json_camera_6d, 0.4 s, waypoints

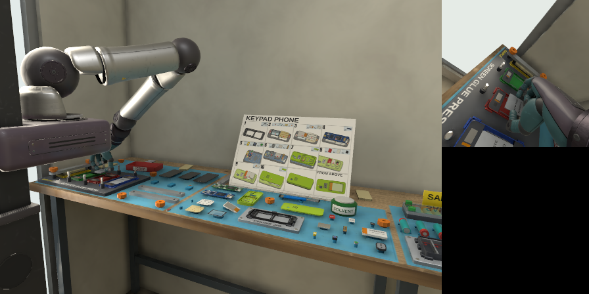R -460 97 1092, -1 99 17, -90 -8 42, 19, tips 16 23 107, 17 69 108, 6 45 62, -10 43 56, -22 42 51. Base. Camera 1130, 2 -99 -17
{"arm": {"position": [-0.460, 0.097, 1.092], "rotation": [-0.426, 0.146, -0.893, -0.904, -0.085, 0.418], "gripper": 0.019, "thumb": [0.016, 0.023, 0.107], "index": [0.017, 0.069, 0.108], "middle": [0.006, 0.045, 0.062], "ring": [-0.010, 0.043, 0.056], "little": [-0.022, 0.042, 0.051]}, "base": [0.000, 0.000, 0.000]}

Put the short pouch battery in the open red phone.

{"arm": {"position": [-0.459, 0.103, 1.093], "rotation": [-0.426, 0.149, -0.892, -0.904, -0.088, 0.417], "gripper": 0.004, "thumb": [0.016, 0.029, 0.105], "index": [0.018, 0.064, 0.106], "middle": [0.006, 0.045, 0.062], "ring": [-0.010, 0.043, 0.056], "little": [-0.022, 0.042, 0.050]}, "base": [0.000, 0.000, 0.000]}
